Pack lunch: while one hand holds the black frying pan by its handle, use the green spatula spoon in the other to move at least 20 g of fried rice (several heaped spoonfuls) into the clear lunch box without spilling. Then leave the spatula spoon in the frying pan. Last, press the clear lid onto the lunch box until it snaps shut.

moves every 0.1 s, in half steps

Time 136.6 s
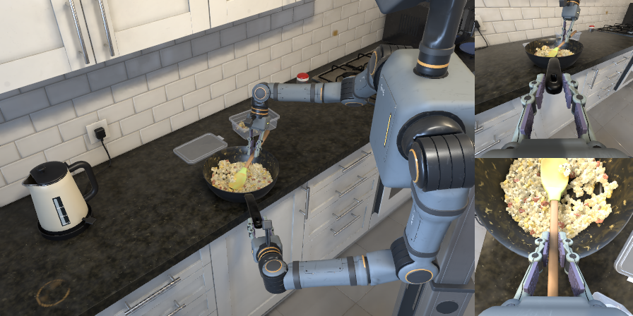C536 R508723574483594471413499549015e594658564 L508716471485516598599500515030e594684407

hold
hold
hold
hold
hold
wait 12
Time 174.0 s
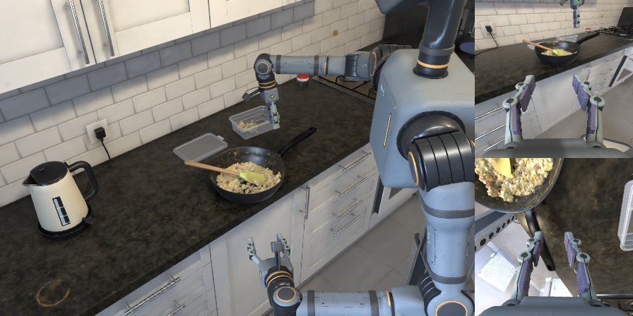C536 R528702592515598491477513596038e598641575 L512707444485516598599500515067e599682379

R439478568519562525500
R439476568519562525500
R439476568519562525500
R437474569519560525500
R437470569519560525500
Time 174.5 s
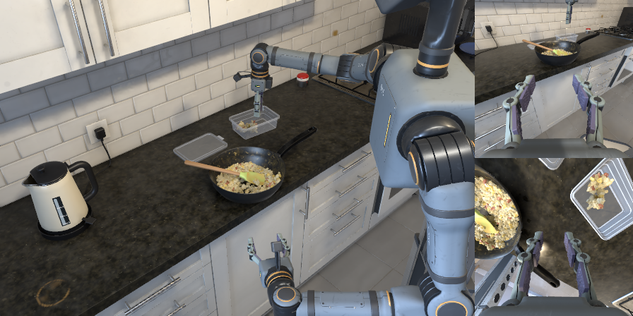C536 R513697609493600503527499596038e592642574 L512707444485516598599500515067e599682379

R437468569518562523500
R438462571518562523500
R440458570518562523500
R440452570519562525500
R441448567519560525500
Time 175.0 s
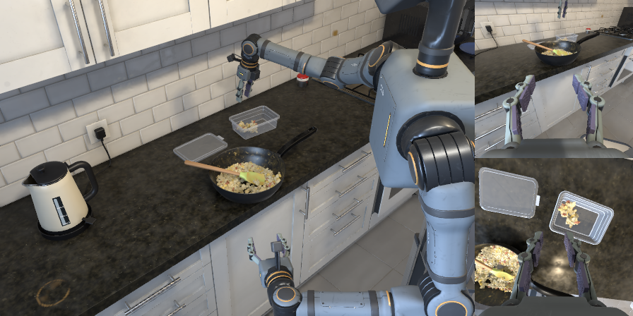C536 R499688626482596521569497572038e579644570 L512707444485516598599500515067e600682379

R448448558517554521500
R460456545512542514500
R475470528508526510500
R490484513506512504500
R499494503505504502500
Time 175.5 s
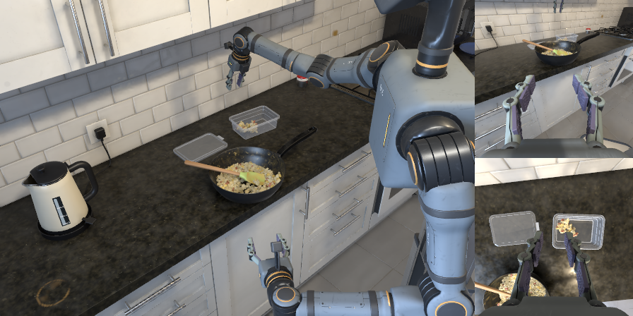C536 R492681634480593532585500553038e567641567 L512707444485516598599500515067e600682379

hold
hold
hold
hold
R502496495
R502496495
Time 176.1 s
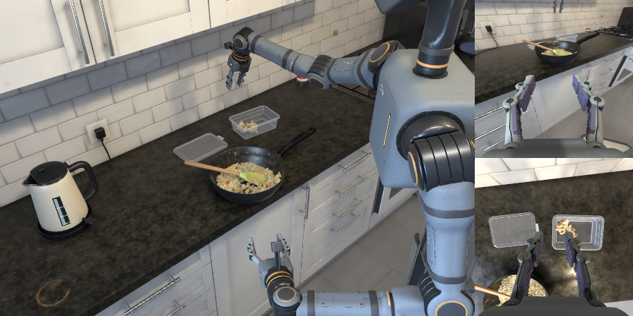C536 R492681634480592533585500553038e568641567 L512707444485516598599500515067e600682379

hold
hold
hold
R503504497e495506498 L503506497e498508501
R503516497e495518498 L501518497e498520501
R503532497e495534498 L501532497e498536501
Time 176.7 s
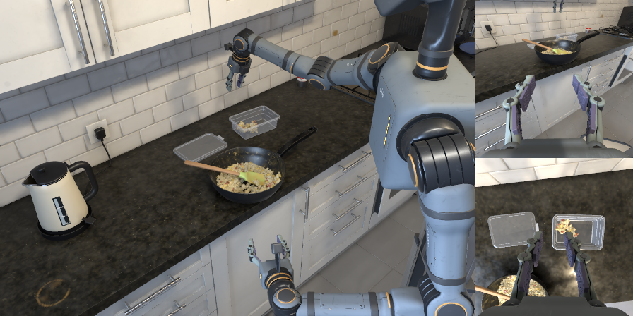C536 R492682634480592533585500553038e568643567 L512708444485516598599500515067e600683379

R503544497e497546497 L502546499e497546503
R503556497e497552497 L502558499e498552505
R503558497e497552497 L502560499e496552506
R503554497e497550497 L501554497e497550503
R503544497e495546498 L503546497e498548501
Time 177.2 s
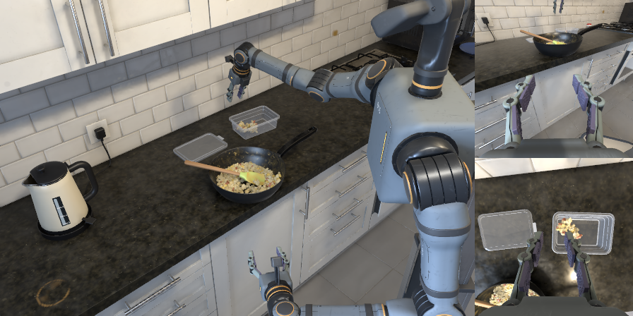C536 R492696634480592533585500553038e568654567 L512721444485515598599500515067e599694380

R503542497e495546498 L503544497e498548501
R503542497e495546498 L503546497e498548501
R503542497e496546500 L501544497e498548501
R501542497e496546500 L501544497e498548501
R501544497e495548498 L502546499e498550501
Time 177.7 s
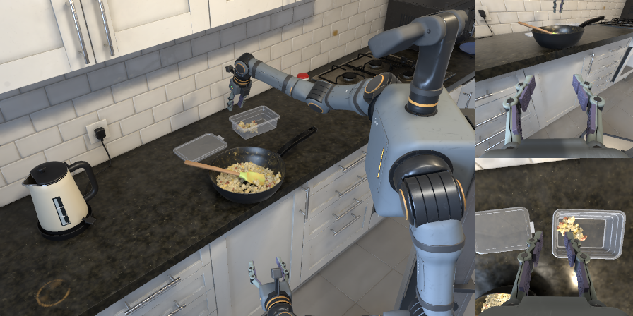C536 R492706634480592533585500553038e568664567 L512732444485516598599500515067e599704380

R504546498e496548500 L502548499e498552501
R503546497e497550499 L502550499e498552501
R503546497e497550499 L501548497e498550501
R503542497e496548500 L503544497e499550498
R503532497e496542500 L503532497e500546496
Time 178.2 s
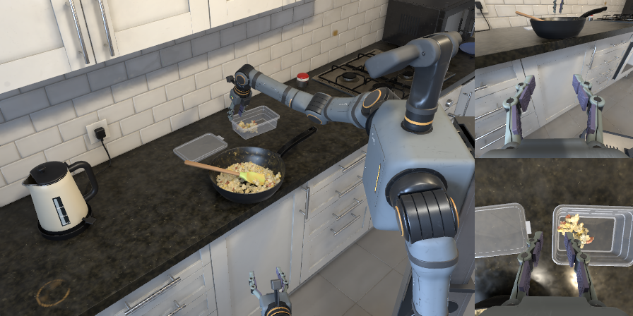C536 R492717634480592533585500553038e568675567 L512743444485516598599500515067e599715380

Re496526500 Le501530497
L501504497
hold
hold
L502500499
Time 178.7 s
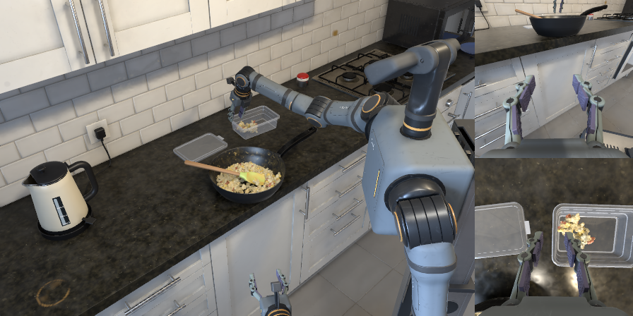C536 R492718634480592533585500553038e568679567 L512744444485516598599500515067e600719379

R501500497 L502500499
hold
hold
hold
hold
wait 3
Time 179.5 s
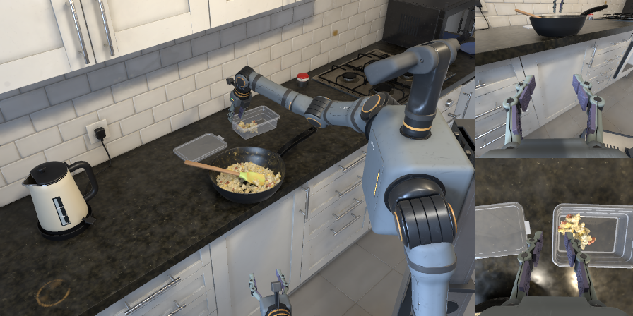C536 R492719634480592533585500553038e568679567 L512744444485516598599500515067e600719379

hold
R504508498
R504522498
R504538498497502499500
R502546499497502499462
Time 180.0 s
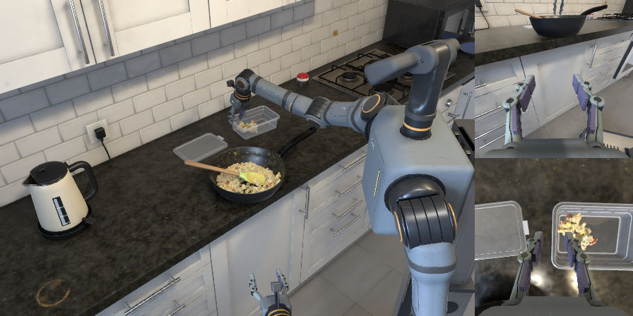C536 R492722634480593532585500553038e568680566 L512744444485516598599500515067e600719379

R502538499
R501524497
hold
R503500497
hold
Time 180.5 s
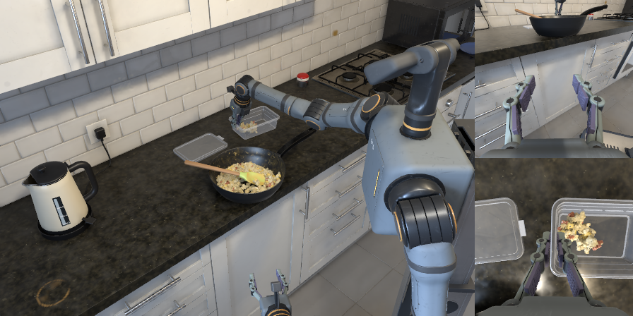C536 R492728634481593532585500552010e566680565 L512744444485516598599500515067e600719379

hold
R506498493501496502500
R511498489501492502500
R520498479501482502500
R525498470499474503500
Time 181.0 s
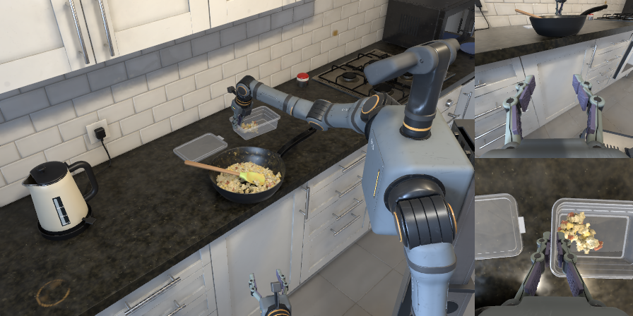C536 R493728633480593532583499556009e570682566 L512744444485516598599500515067e600719379

R530498462499466503500
R533498459498464501500
R535498460498462501500
R536498461496464502531
R528498469496472502500
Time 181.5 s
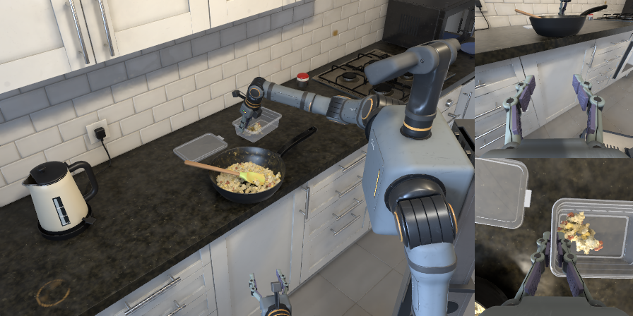C536 R500728624472593526565499576011e589680573 L512744444485515598599500515067e600719379

R521498476496480502500
hold
R505496491
R503494497
R503490497
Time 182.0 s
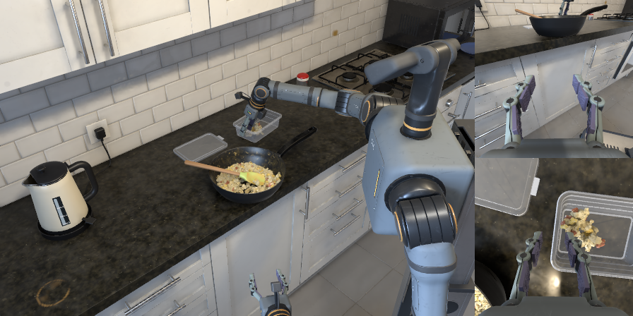C536 R502728622470593522558500581040e594676576 L512744444485516598599500515067e599719379

R504470498
R503450497
R504440498
R503448497
R502466499
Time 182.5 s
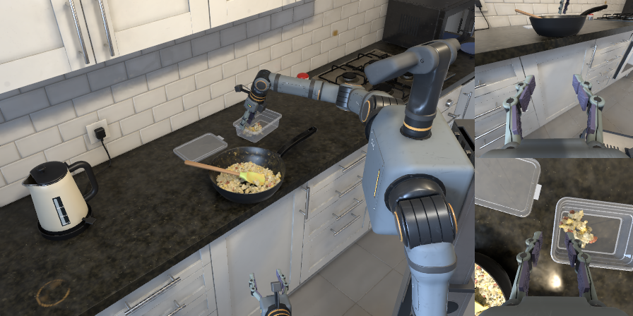C536 R502719622470593522559500581040e595671578 L512744444485515598599500515067e600719379

hold
hold
R503498497
hold
hold
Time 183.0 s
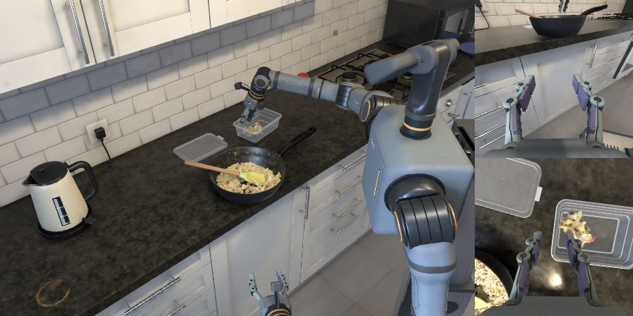C536 R502718622470593521558501581040e595670578 L512744444485516598599500515067e600719379

hold
hold
R487494495503498501520
R468492491503496501500
R437494483503494503500
R409502479504492505500
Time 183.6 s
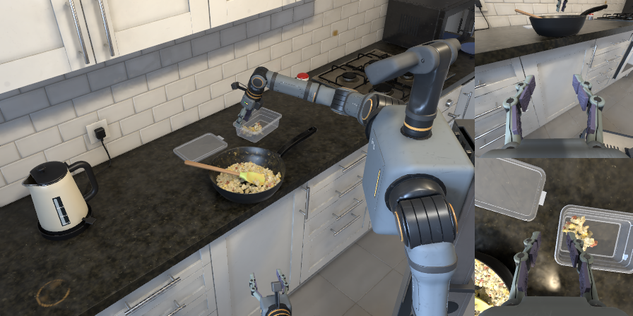C536 R497717621468592522557500582051e588676575 L512744444485516598599500515067e600719379

R390518478505490507500
R382534481507490508500
R387548483507490508500
R399554485507492508500
R422546489505492507500
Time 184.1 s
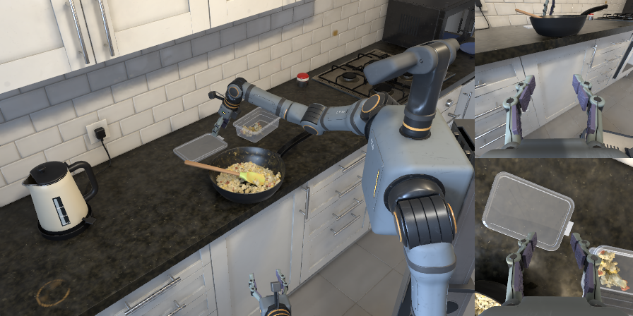C536 R473725618463590521550500586060e562683561 L512744444485516598599500515067e600719379

R447532491
R474516494
hold
R501498497503500501500
hold
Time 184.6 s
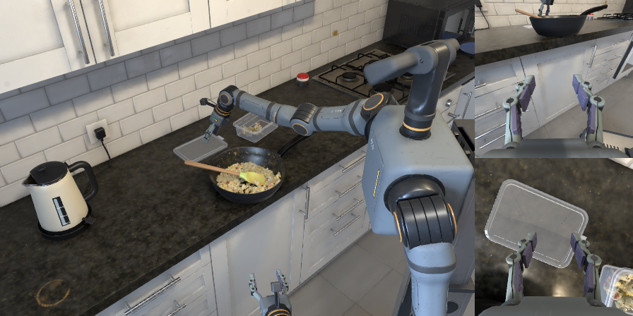C536 R465730617461589522548500588060e554680557 L512744444485516598599500515067e600719379

hold
hold
hold
hold
hold
hold
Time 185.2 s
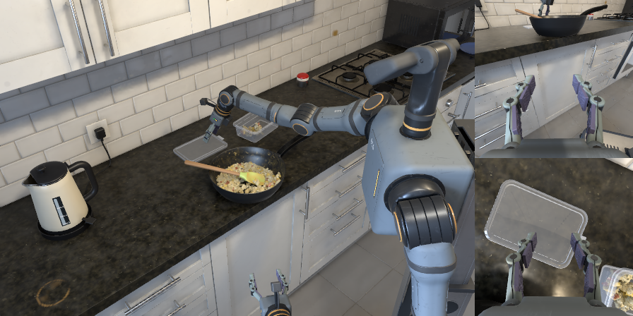C536 R465730617460589522548500588060e554680557 L512744444485516598599500515067e600719379

hold
hold
hold
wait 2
R503506497
R501516497
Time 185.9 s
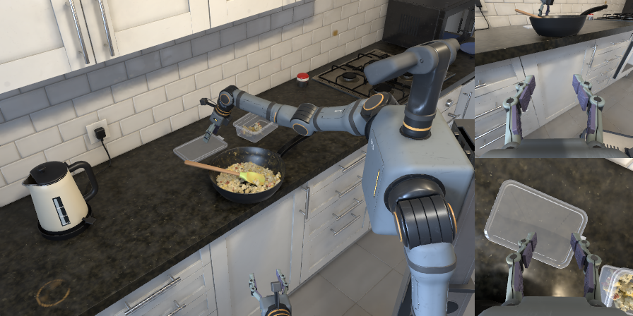C536 R465730617460589522548500588060e554680557 L512744444485516598599500515067e600719379

R501530497
R502534499501500502500
R504530498
R504520498
R504510494500506500500
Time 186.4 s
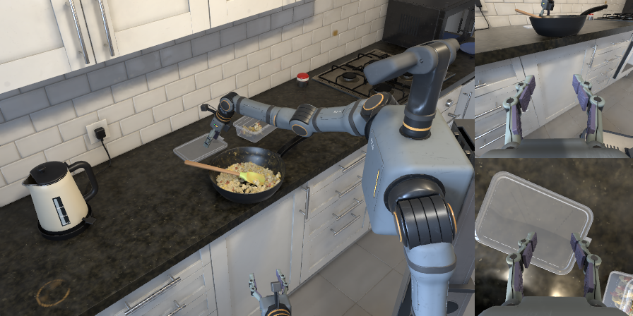C536 R465737617460589522548500588061e553680556 L512744444485516598599500515067e600719379

R505504491499514498500
R508504484498526494500
R511504480495534493500
R512504476495540493500
R512504478493542494500
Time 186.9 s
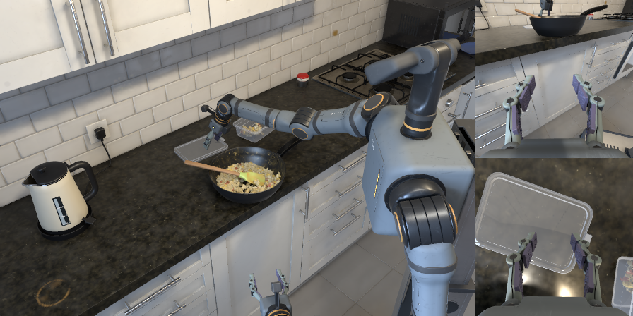C536 R466737614467590527564500577061e553682554 L512744444485515598599500515067e600719379

R510506477493542494500
R510506477493542494500
R510506477493542494500
R510506477491544495500
R509506479491542495500
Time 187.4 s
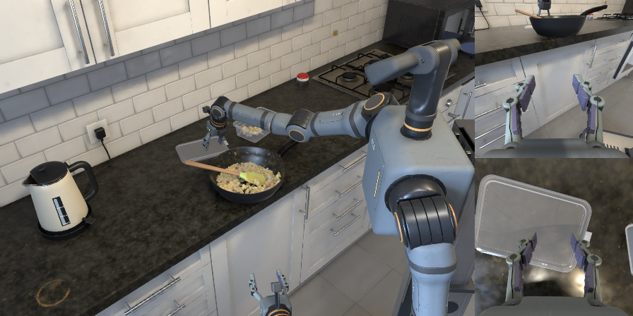C536 R468737610480593532585500553061e549682550 L512744444485515598599500515067e600719379

R509504479491538495505
R507498484494526496500
R506490489495516498500
R504470494
R505450496
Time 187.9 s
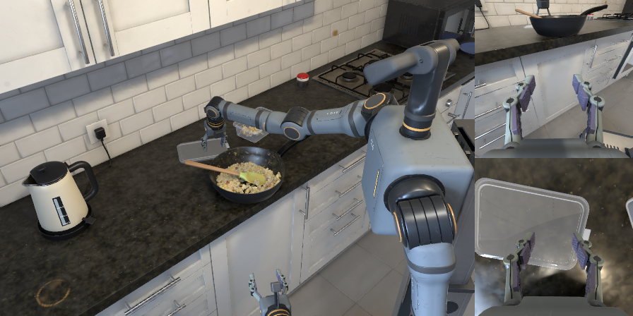C536 R468737607488594531593500537066e545678548 L512744444485516598599500515067e600719379

R506444498
R506452498
R504468498
hold
hold
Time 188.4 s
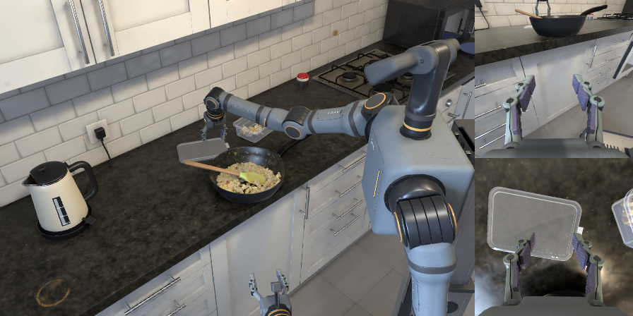C536 R468727607488594530593500536066e546678549 L512744444485516598599500515067e600719379

hold
hold
hold
hold
hold
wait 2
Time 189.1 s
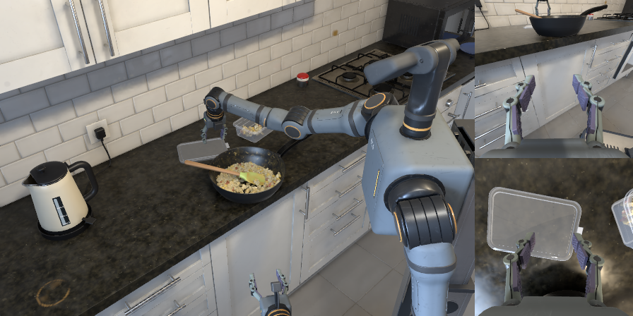C536 R468728607488595530593500536066e546678549 L512744444485516598599500515067e600719379

hold
hold
hold
hold
R506498500501492502490
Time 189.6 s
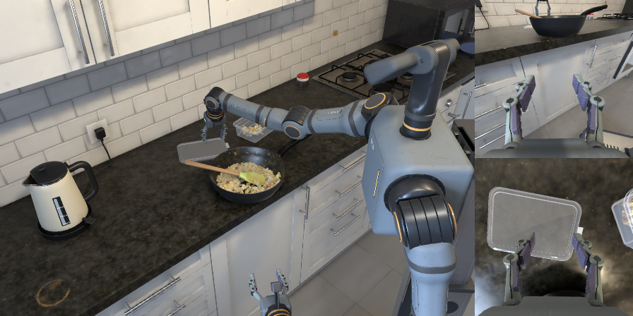C536 R468728607488595530593500536066e546678549 L512744444485516598599500515067e600719379

R509498501501482502500
R518498506501464502500
R523498508499450503500
R529498512499438503500
R529498512499432503500
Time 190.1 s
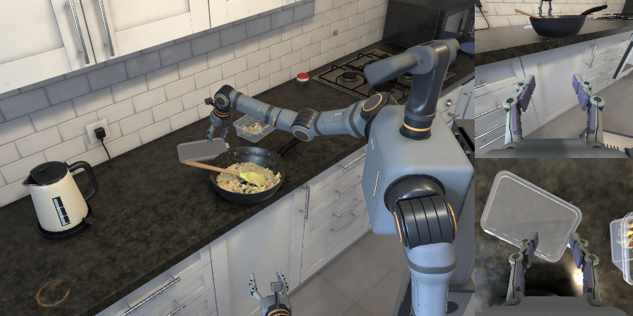C536 R472728609477594525576501565056e554684554 L512744444485516598599500515067e600719379

R529498512499430503500
R530498509500430504500
R530498509500430504500
R530498509500430504500
R531498511499430503500
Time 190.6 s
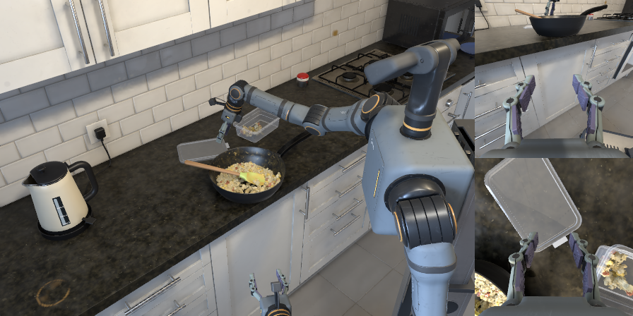C536 R478728611466594510536503593056e565684562 L512744444485516598599500515067e600719379

R531498511499432503500
R530498509499434503500
R527498508499438503500
R524498505499450503500
R517496504499464503500
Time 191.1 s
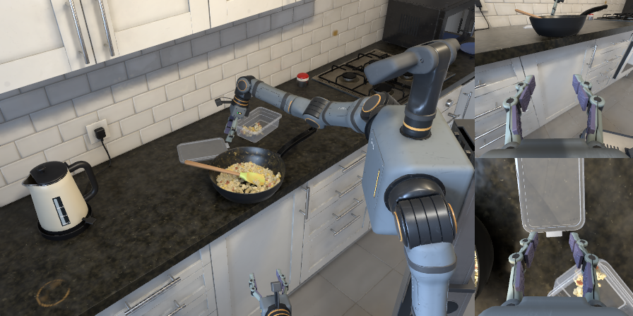C536 R484728614464593490484504599056e566679566 L512744444485516598599500515067e600719379

R511496500
R506496498500492500500
hold
hold
hold
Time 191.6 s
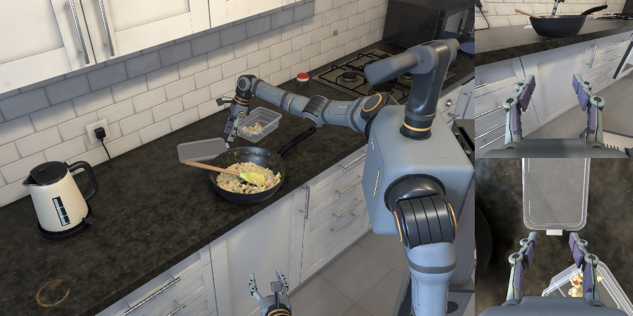C536 R485728615464593488479504598056e565677566 L512744444485516598599500515067e600719379

R503498497
hold
hold
hold
hold
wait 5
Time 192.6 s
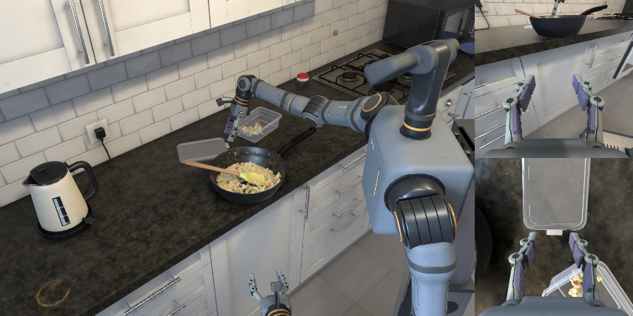C536 R485728614464593488479504598056e565678566 L512744444485516598599500515067e600719379

hold
R503506497
R504516498
R506530498
R506538498502500499500
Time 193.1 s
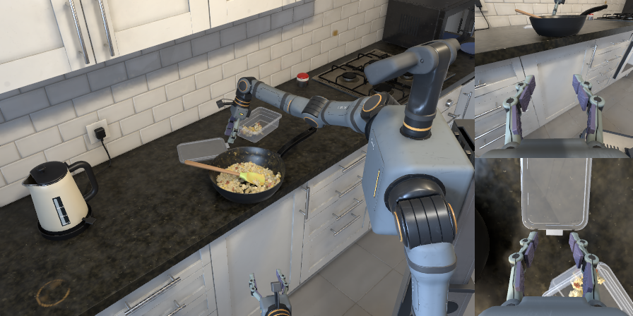C536 R485731615464593488479504598056e565678566 L512744444485516598599500515067e600719379

R503538497
R503532497
R501520497
R501514497
hold
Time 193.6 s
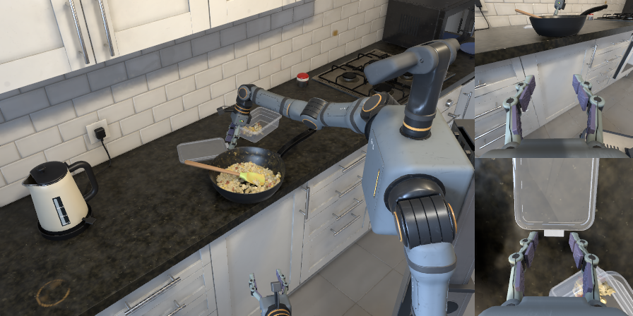C536 R485738614465593488479504598056e563679564 L512744444485516598599500515067e600719379

hold
hold
hold
hold
hold
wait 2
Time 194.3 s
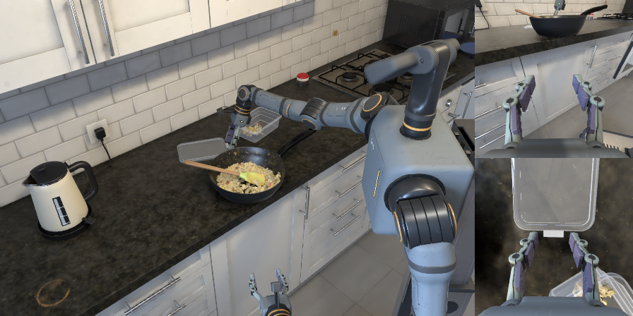C536 R485739615464593489479504598056e563679564 L512744444485516598599500515067e600719379

hold
hold
R503496497500500500460
R503496497500500500460
R503496497500500500460
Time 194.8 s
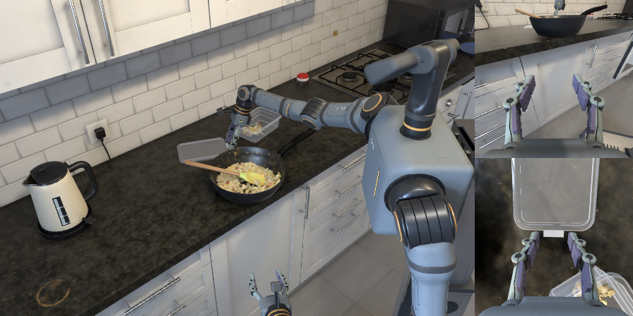C536 R485739615465593489479504598051e563679564 L512744444485516598599500515067e600719379

R503496497500500500460
R503496497500500500460
hold
hold
hold
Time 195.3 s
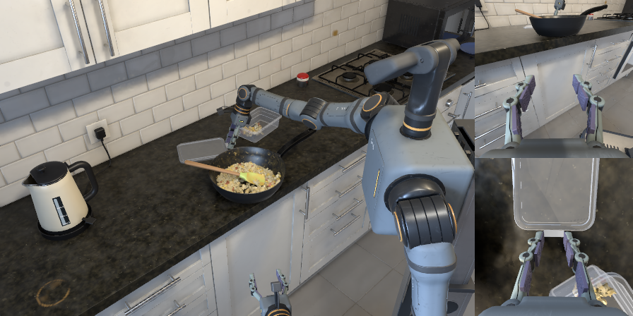C536 R485739615465593489479504598035e563679564 L512744444485516598599500515067e600719379

hold
hold
hold
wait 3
R503490497
R503478497
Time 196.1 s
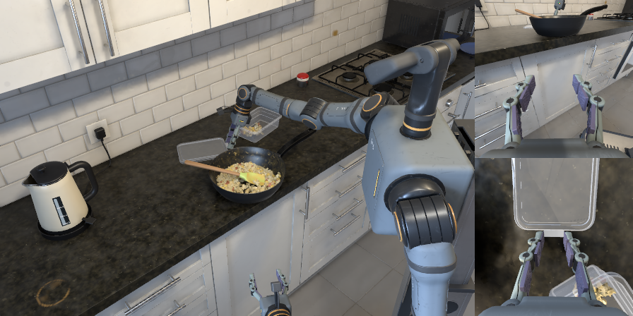C536 R485738615465593489479504598035e563679564 L512744444485516598599500515067e600719379

R504456498
R503434497
R503412497
R505400496498502501500
R507404497498510501500
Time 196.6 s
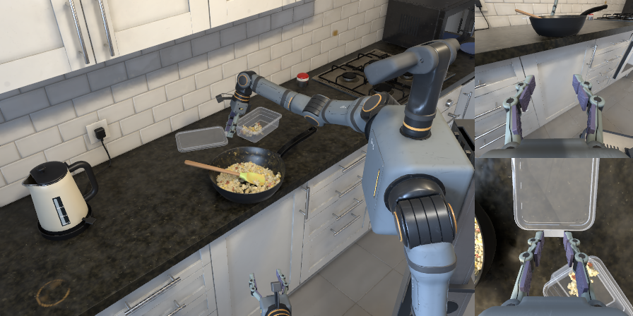C536 R485722615464593489480504598035e566677567 L512744444485516598599500515067e600719379

R511420495500522500500
R517450493500540500500
R522474491498554501500
R522490491498562501500
R520496492499566503500
